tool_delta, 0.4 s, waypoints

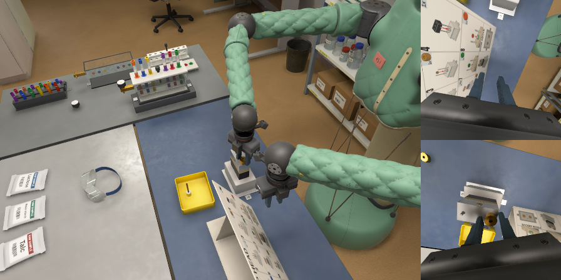R 66 884 726, 0 100 0, 70 0 -72, 33. L 142 825 505, 0 100 0, 94 0 33, 29. Camera 1863, -5 73 68, 100 6 0

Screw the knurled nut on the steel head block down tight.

R500499501500500452500 L501500501
